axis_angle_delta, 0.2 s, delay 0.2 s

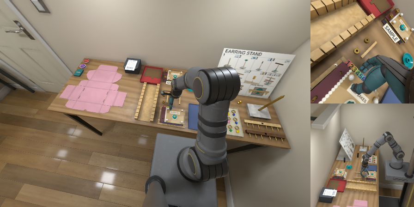R 386 126 33, -57 0 -82, 82 0 -57, 44, tips 12 11 104, 17 67 105, 4 67 105. Base. Head 9 60. Camera 6 170 709, 50 8 -86, 16 -99 0

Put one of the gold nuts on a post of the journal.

position: 0.3 0.0 2.2; thumb: 0.0 0.0 0.0; index: 0.0 0.0 0.0; middle: 0.0 0.1 0.0
base: 0.0 0.0 0.0
